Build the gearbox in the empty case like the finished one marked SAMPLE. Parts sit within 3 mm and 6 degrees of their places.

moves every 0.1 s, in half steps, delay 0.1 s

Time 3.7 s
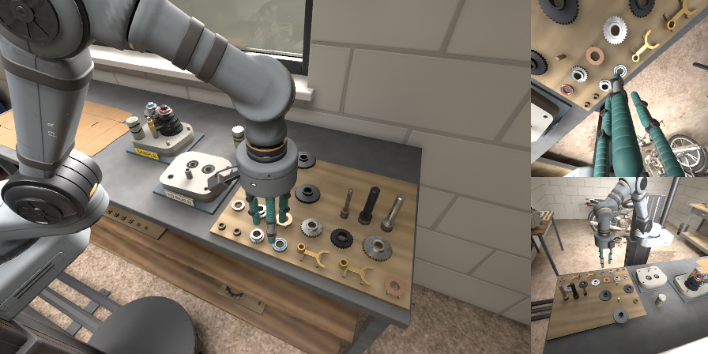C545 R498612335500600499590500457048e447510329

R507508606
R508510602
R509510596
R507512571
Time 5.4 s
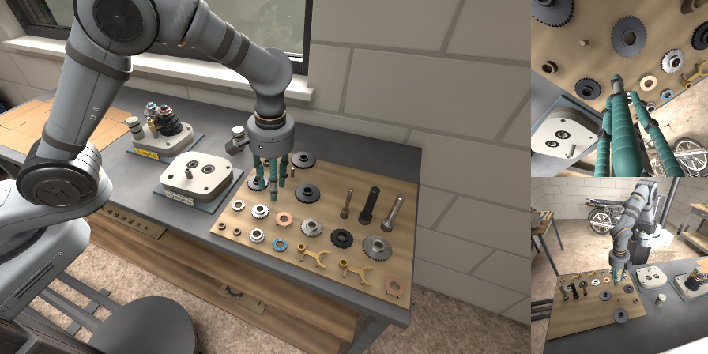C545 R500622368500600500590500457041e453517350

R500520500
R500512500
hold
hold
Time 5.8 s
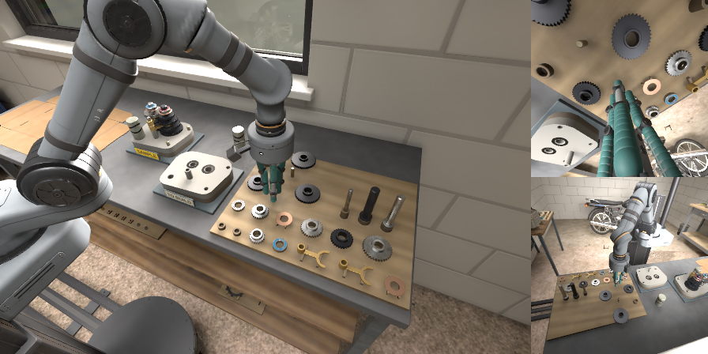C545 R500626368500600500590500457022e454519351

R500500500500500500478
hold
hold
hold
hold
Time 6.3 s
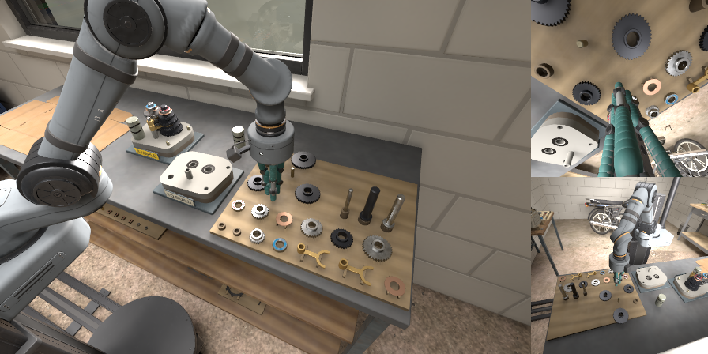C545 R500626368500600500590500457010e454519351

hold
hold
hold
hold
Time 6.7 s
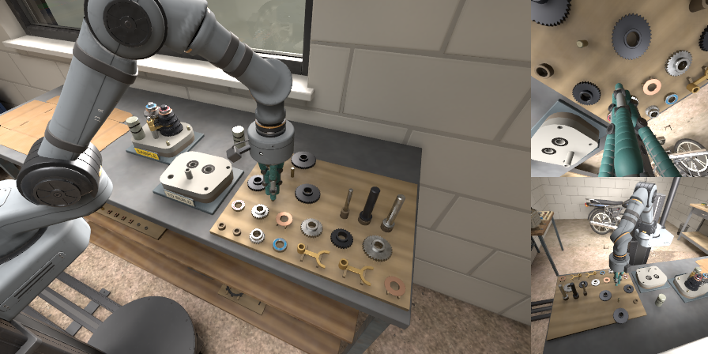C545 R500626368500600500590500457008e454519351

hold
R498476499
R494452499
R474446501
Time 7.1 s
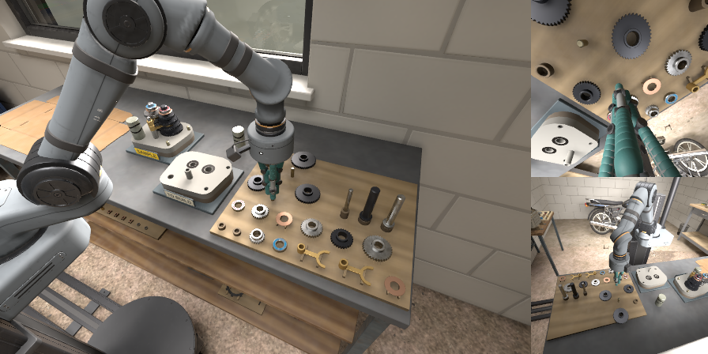C545 R500624368500600500590500457008e453518351

R448456506
R422470510
R401482511
R392488511
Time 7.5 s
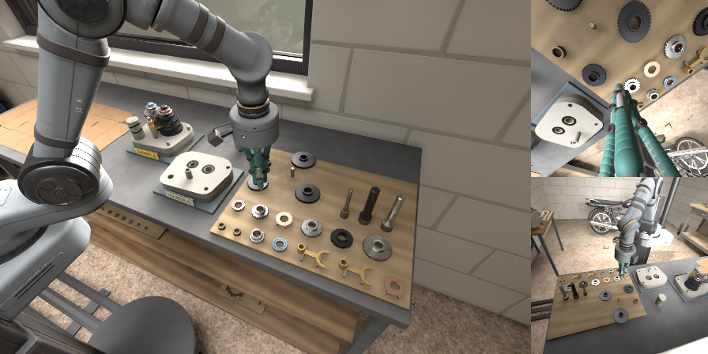C545 R490614369501600500590499457008e442510349

R392488511
R396488511
R403492511
R429500507
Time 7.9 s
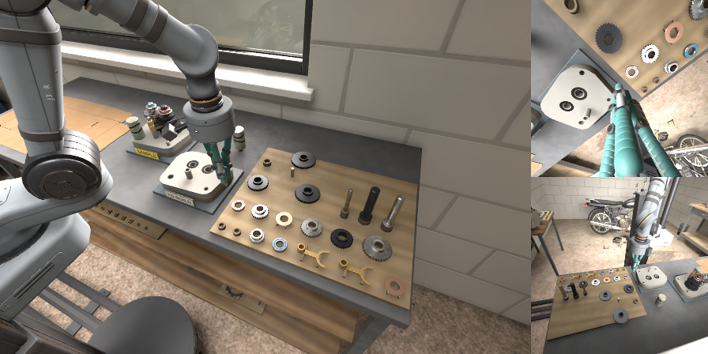C545 R467612371501600500590499457008e424503348

R458508505
R482512503
R493512500
R497508501
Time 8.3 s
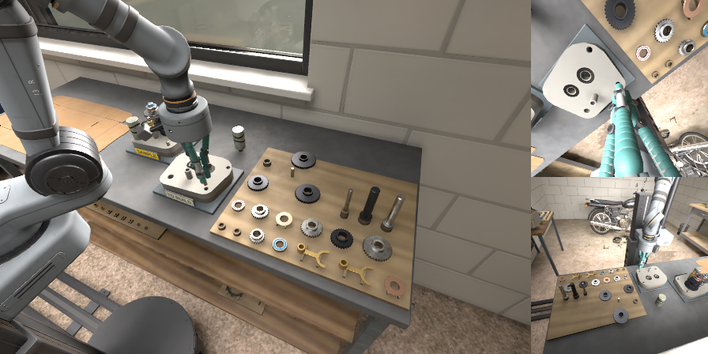C545 R456613372500600500590500457008e417502348

hold
R500502500
hold
hold
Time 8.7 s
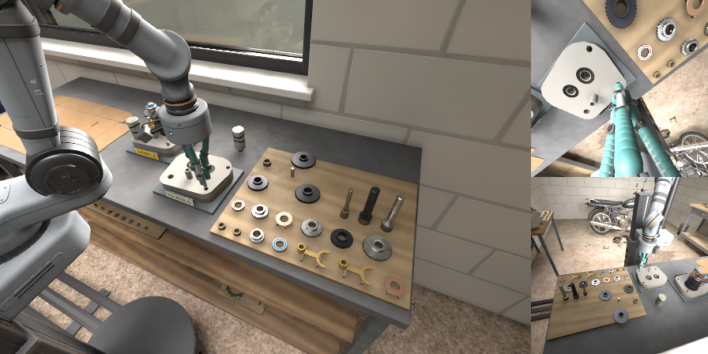C545 R455614372500600500590500457008e418502348

hold
R500510500
R499520502
R499522502
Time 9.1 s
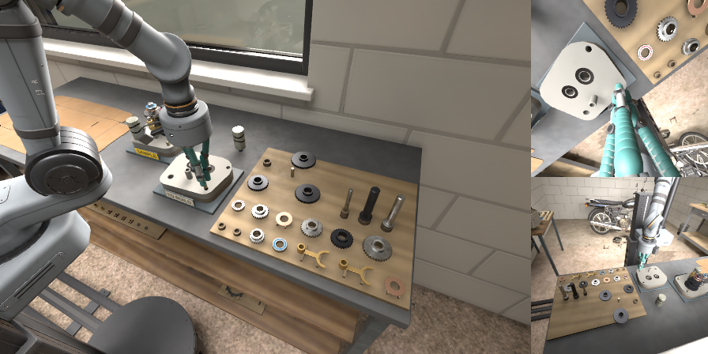C545 R455615372500600500590500457008e418502349

R500516500
R501510498
hold
hold
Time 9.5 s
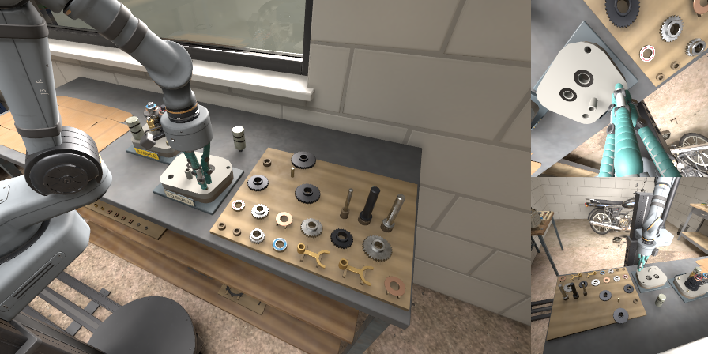C545 R455618372500600500590500457008e420503350

R500504500
hold
R500510500
R500516500
R500518500
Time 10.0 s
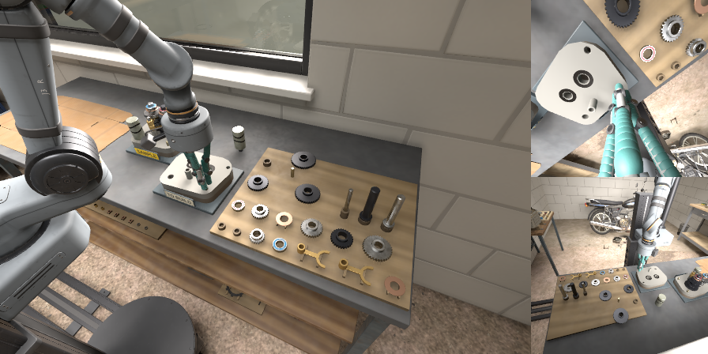C545 R455619372500600500590500457008e421503350

R500520500
R500522500
R500520500
R502514501
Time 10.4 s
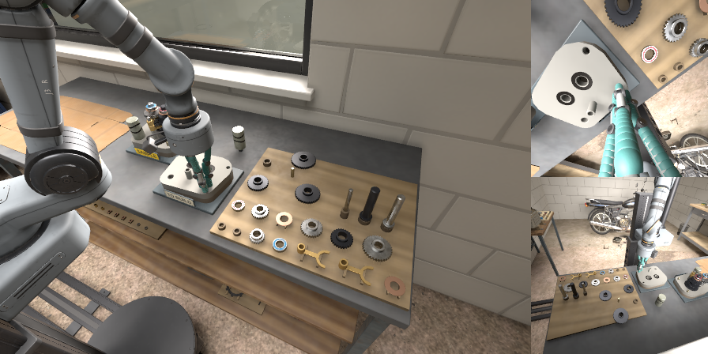C545 R455622372500600500590500457008e422503352

hold
hold
R500516500
R500518500
hold
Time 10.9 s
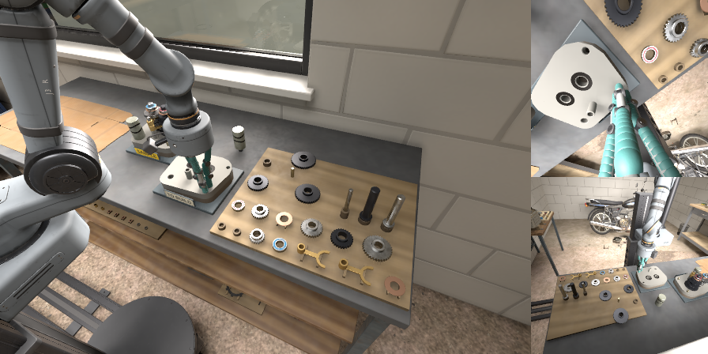C545 R455622372501600500590499457008e423503352

hold
hold
R500508500
R500500500499500502510
hold
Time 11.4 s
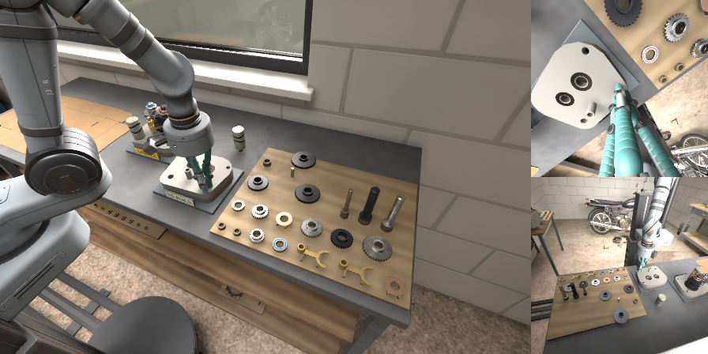C545 R455622372501600500590500457008e423504352

hold
R500500500
hold
hold
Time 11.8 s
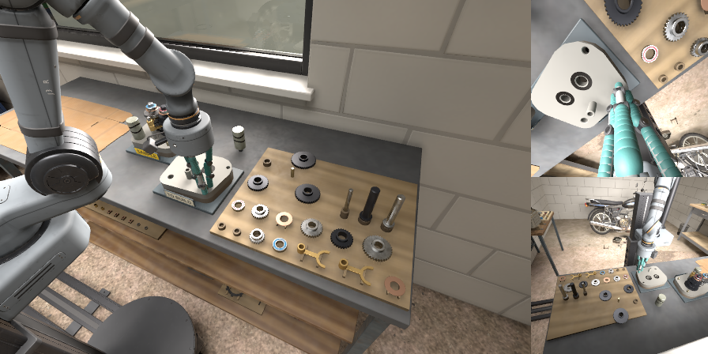C545 R455622372500600500590500457017e423503352

R500478500
R502452501
R500426500
R500414500
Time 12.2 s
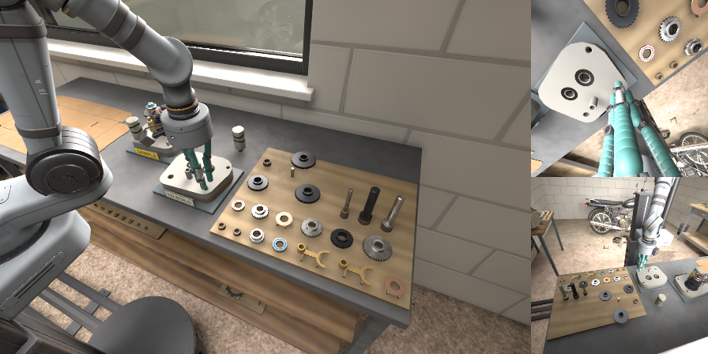C545 R455617372500600500590500457018e419502350

R500426500
R500446500
R502472501
R502492501500500500500
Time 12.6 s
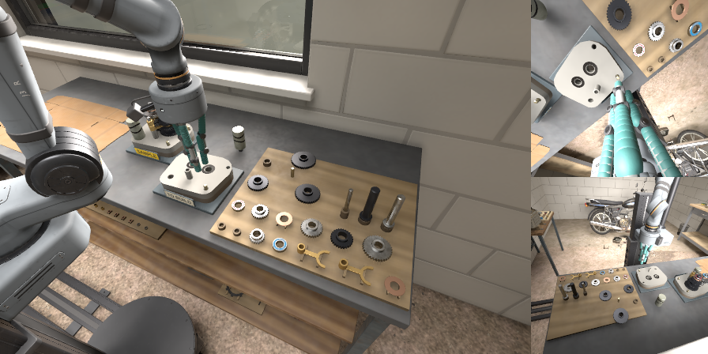C545 R455600372500600500590500457018e411501344

hold
hold
hold
B500494500
B500483500
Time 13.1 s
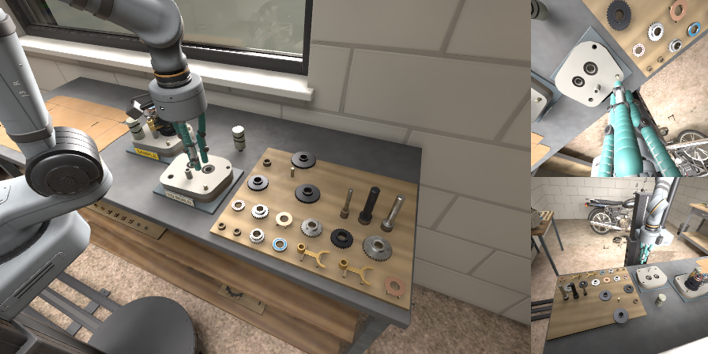C545 R455600372500600500590500457018e411501344

B500471500
B500460500
B500451500
B501444500
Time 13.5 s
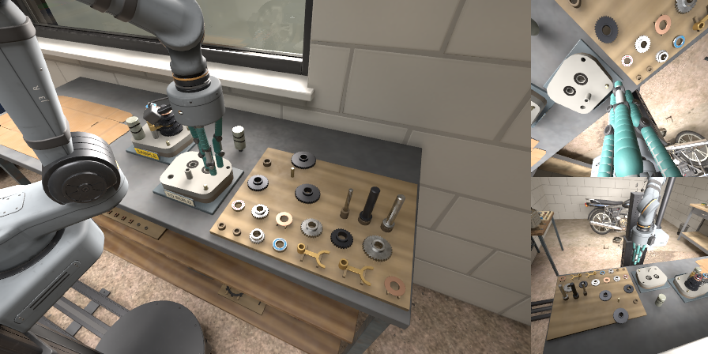C545 R468600366500600500590500457018e421501339

B501439500
B500435500
B500434500
B500436499
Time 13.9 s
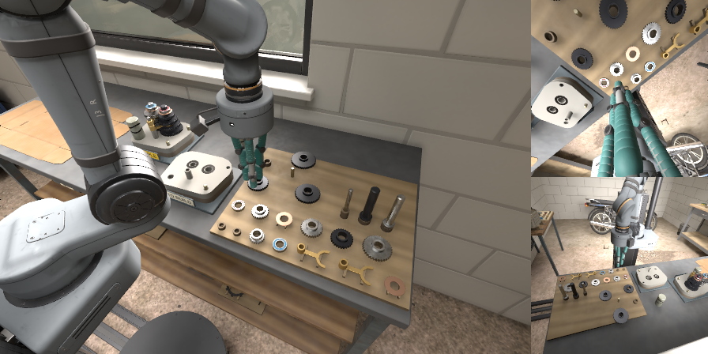C545 R492600355500600500590500457018e444501328

B500440499
B500445500
B500452500
B501462500
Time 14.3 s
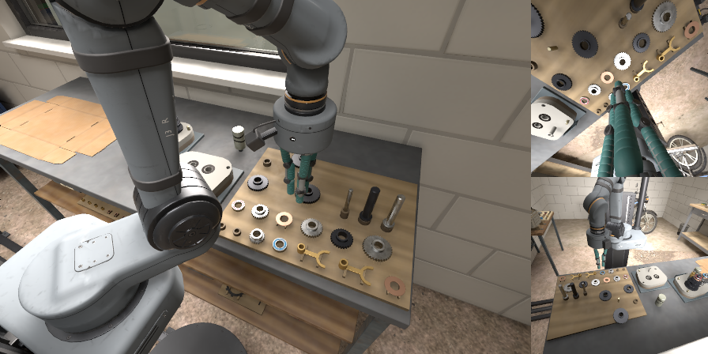C545 R513600345500600500590500457018e468501316

B501473500
B500485500
hold
hold
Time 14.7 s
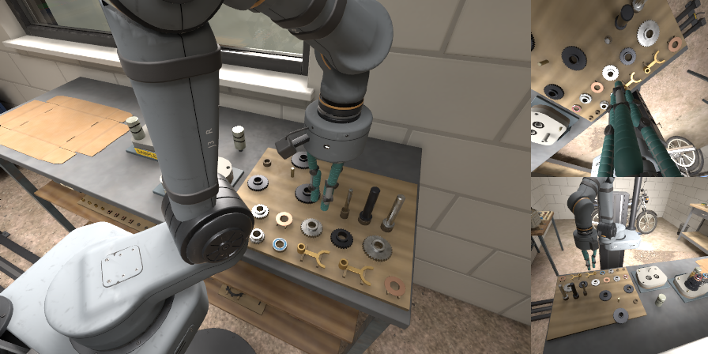C545 R525600339500600500590500457018e480501311

hold
R500500500
hold
hold
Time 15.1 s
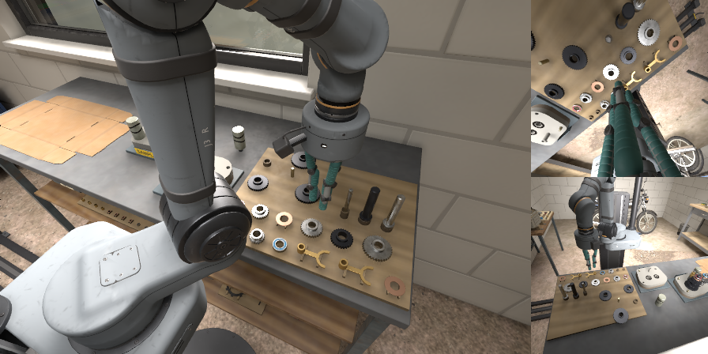C545 R525600339500600500590500457018e480501311

hold
R496506523500500500530
R492514549
R488520576
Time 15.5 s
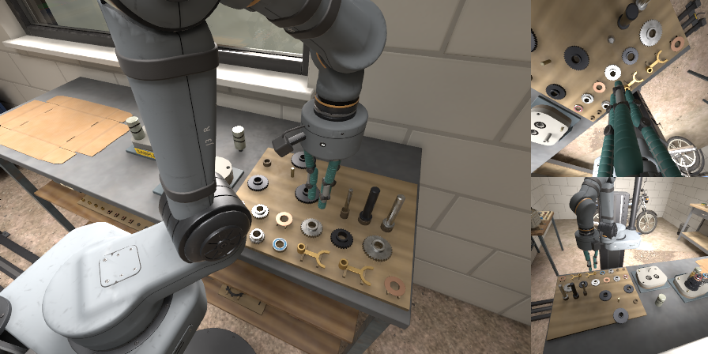C545 R524601342500600500590500457022e480501312

R483526592
R482528598
R482526598
R483526599
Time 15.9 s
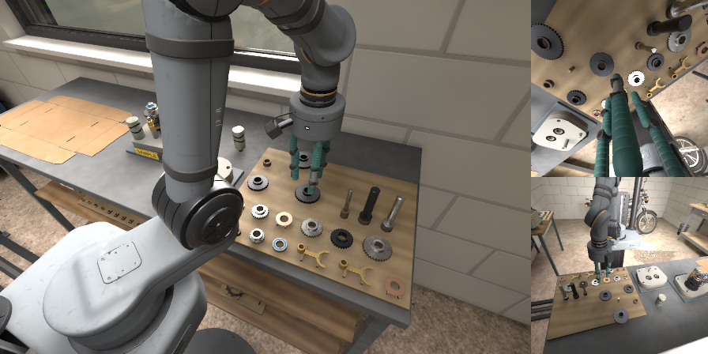C545 R520606362500600499590500457048e484503325

R482528601
R483526597
R486524587
R490524561
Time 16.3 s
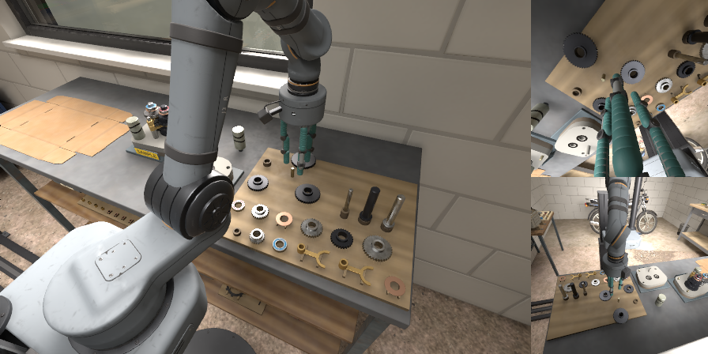C545 R516612383500600499590500457048e487507342

R495524536
R497518517
R500512504
R500506500
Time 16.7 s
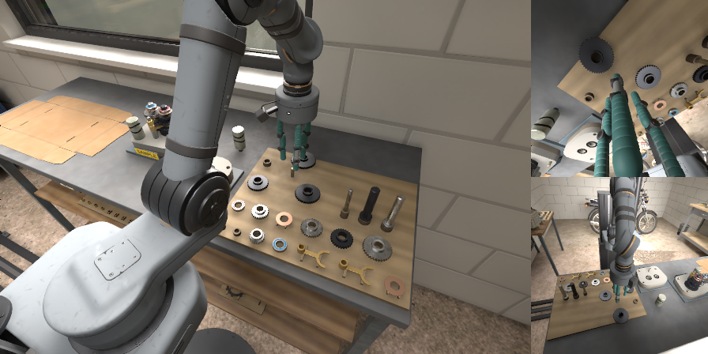C545 R515616390500600500590500457048e488511350

R503504499
hold
hold
hold
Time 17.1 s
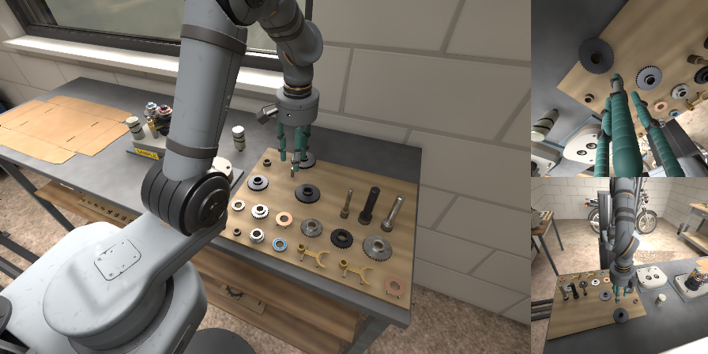C545 R515618390500600500590500457048e488511350

R497516498500500500474
R494530499
R496534500
R498528499
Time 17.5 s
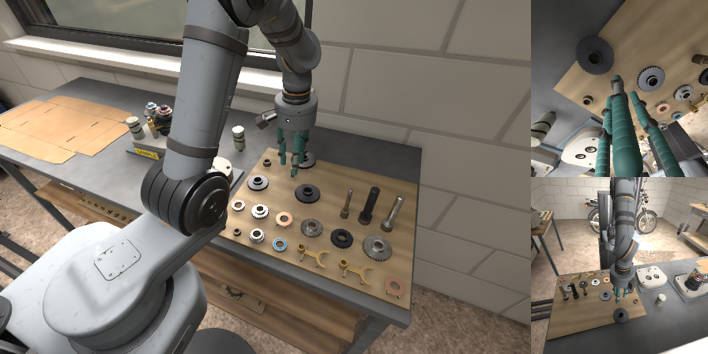C545 R514622390500600500590500457039e489512351

R499520497
R500512500
hold
hold
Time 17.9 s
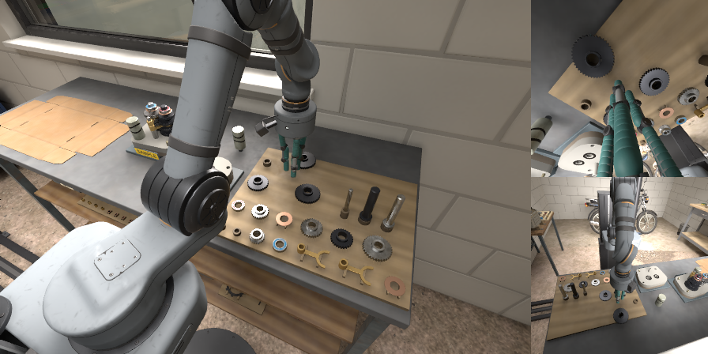C545 R514626390500600500590500457022e490513353

R500500500500500500478
hold
hold
hold
hold
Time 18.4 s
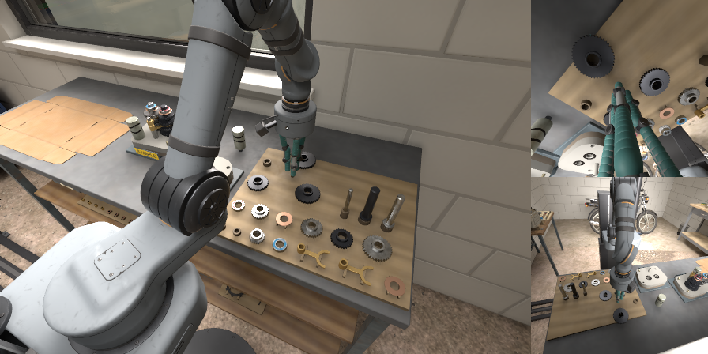C545 R514626390500600500590500457010e490513353

hold
hold
hold
hold
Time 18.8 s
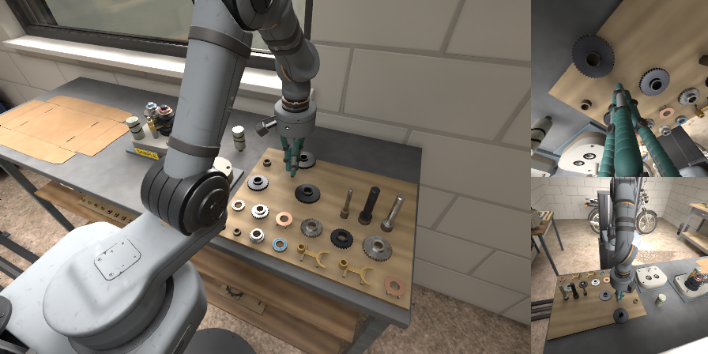C545 R514626390500600500590500457008e490513353

hold
R500474500
R493450500
R471446502
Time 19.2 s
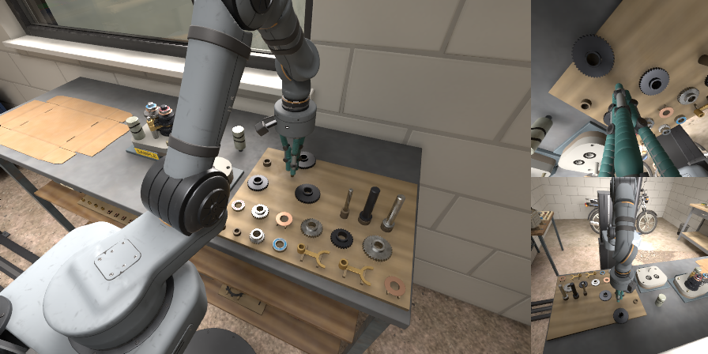C545 R514624390500600500590500457008e489513352

R445458503
R417472507
R398482508
R391488508
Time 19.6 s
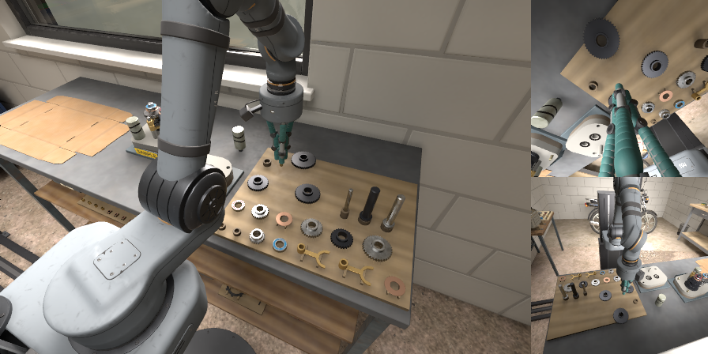C545 R503614391500600501590500457008e480507348

R389488507
R395490505
R402492505
R425498505
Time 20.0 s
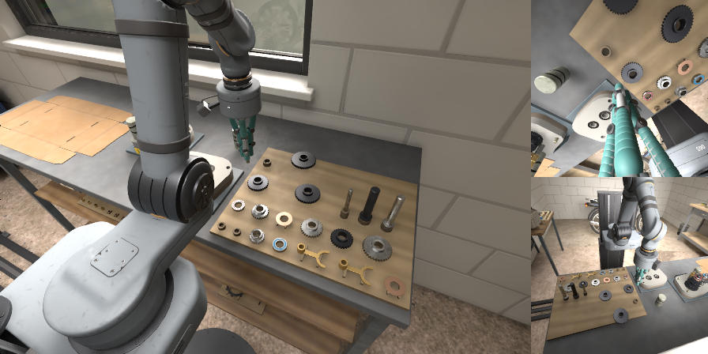C545 R480612392500600501590500457008e466504346

R450506503
R476512502
R493512500500500500500
R500508500
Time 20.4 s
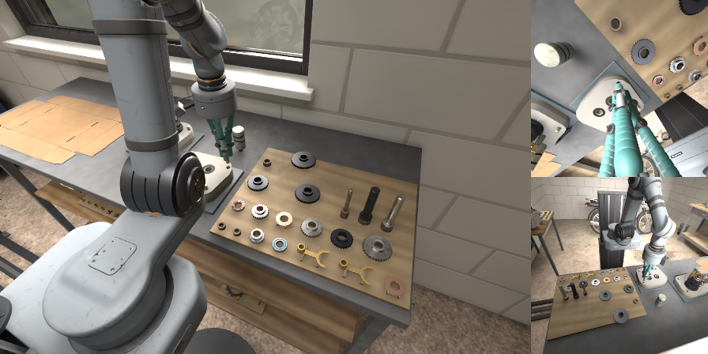C545 R468613393500600500590500456008e460504346

R500504500
R500502500
hold
hold
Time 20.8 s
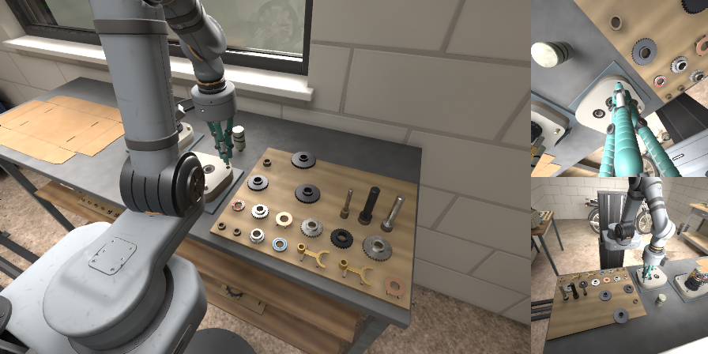C545 R467614393500600500590500456008e460504347

R500510500
R501520498
R499522497
R498518499
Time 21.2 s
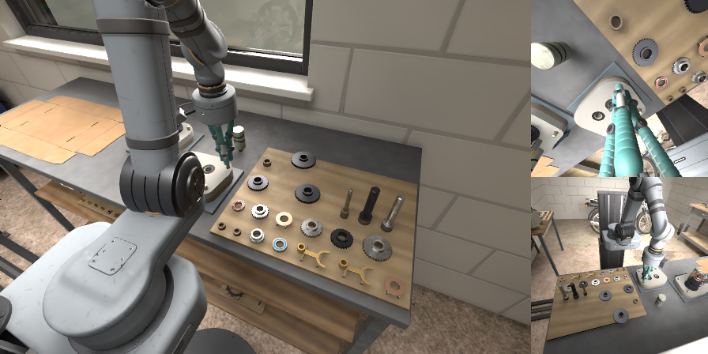C545 R467617392500600500590500457008e460504348

R500510500
hold
hold
R500508500
R500518500
